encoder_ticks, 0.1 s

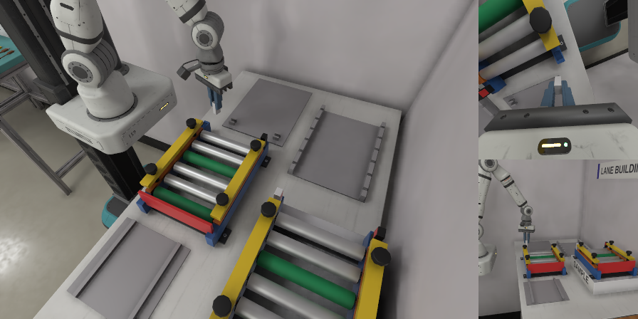R joints -22 12 134 0 35 -52, 388 135 968, -1 0 -100, -96 27 1, 13. Torso joints 522. Base. Camera 797 -386 1501, -34 53 -78, 86 51 -3
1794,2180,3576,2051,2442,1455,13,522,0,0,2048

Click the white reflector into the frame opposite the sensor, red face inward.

1832,2160,3612,2050,2426,1310,0,522,0,0,2048
